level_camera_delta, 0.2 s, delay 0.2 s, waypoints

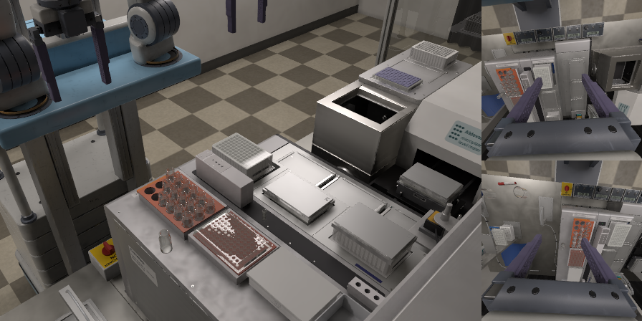R -269 348 662, 0 100 0, 73 0 68, 80. L 14 352 967, 0 100 0, 73 0 68, 80. Camera 1672, 0 61 79, 100 0 0

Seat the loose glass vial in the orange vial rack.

R505510495500500500458
